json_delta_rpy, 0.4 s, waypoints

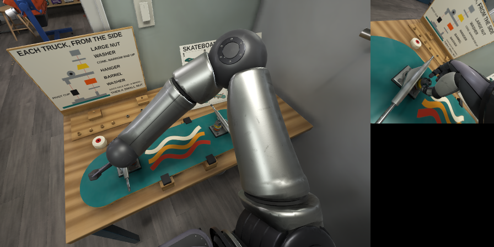R 438 29 124, 0 0 -100, 100 -1 0, 15, tips 13 20 104, 13 59 105, 5 36 62, -8 33 55. Base. Head -25 52. Camera 119 -33 635, 56 -26 -79, -42 -91 0

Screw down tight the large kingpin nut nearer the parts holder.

{"arm": {"position": {"x": -1.9, "y": 0.3, "z": -1.1}, "rotation": {"roll": 0.0, "pitch": 0.2, "yaw": 54.0}, "thumb": {"thumb_x": -0.1, "thumb_y": 0.1, "thumb_z": 0.0}, "index": {"index_x": -0.1, "index_y": -0.4, "index_z": 0.0}, "middle": {"middle_x": 0.0, "middle_y": -0.3, "middle_z": 0.1}, "ring": {"ring_x": 0.1, "ring_y": -0.1, "ring_z": 0.1}}, "base": {"forward": 0.0, "left": 0.2, "turn_left": 0.0}}
